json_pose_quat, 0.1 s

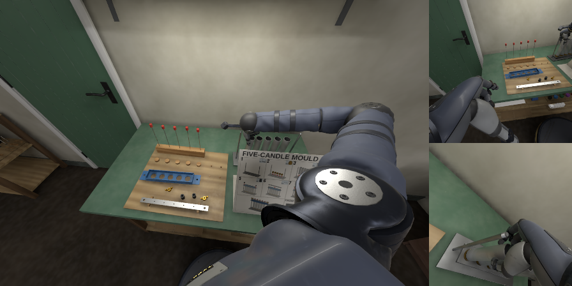R 433 -482 163, -15 -14 -98, 68 -74 0, 18, tips 14 24 124, 15 69 125, 7 45 62, -10 43 56, -22 42 51. L 400 341 332, -25 -43 -87, -87 50 0, 72, tips 15 12 123, 16 -105 124, 6 -43 74, -10 -40 66, -22 -39 60. Base. Head -35 47. Camera 115 -45 689, 56 -39 -73, -57 -82 0
{"right": {"position": [0.433, -0.482, 0.163], "rotation": [0.037, 0.927, 0.361, -0.098], "gripper": 0.018, "thumb": [0.014, 0.024, 0.124], "index": [0.015, 0.069, 0.125], "middle": [0.007, 0.045, 0.062], "ring": [-0.010, 0.043, 0.056], "little": [-0.022, 0.042, 0.051]}, "left": {"position": [0.400, 0.341, 0.332], "rotation": [0.222, 0.484, -0.836, 0.129], "gripper": 0.072, "thumb": [0.015, 0.012, 0.123], "index": [0.016, -0.105, 0.124], "middle": [0.006, -0.043, 0.074], "ring": [-0.010, -0.040, 0.066], "little": [-0.022, -0.039, 0.060]}, "base": [0.000, 0.000, 0.000], "head": [-0.609, 0.820]}

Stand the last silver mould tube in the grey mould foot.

{"right": {"position": [0.433, -0.483, 0.162], "gripper": 0.022, "thumb": [0.014, 0.020, 0.124], "index": [0.015, 0.073, 0.125], "middle": [0.007, 0.044, 0.063], "ring": [-0.011, 0.042, 0.056]}, "left": {"position": [0.401, 0.341, 0.332], "index": [0.016, -0.106, 0.124]}}
